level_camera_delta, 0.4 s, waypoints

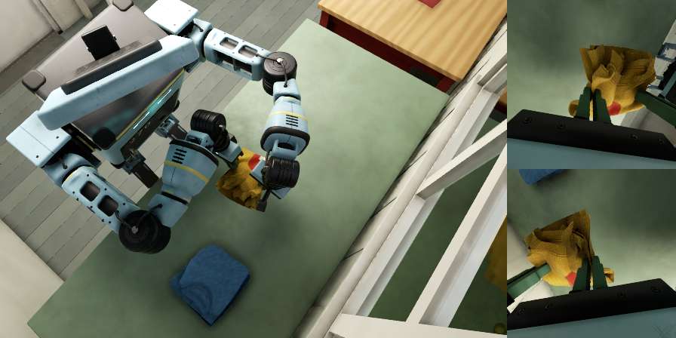R -94 967 398, 21 97 -15, -77 26 58, 6. L 1 969 333, -22 96 17, -77 -28 58, 7. Base. Camera 1180, -3 93 37, 100 3 0

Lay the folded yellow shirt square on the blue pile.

R500500500499500500501 L499500500500500499497 B508431501
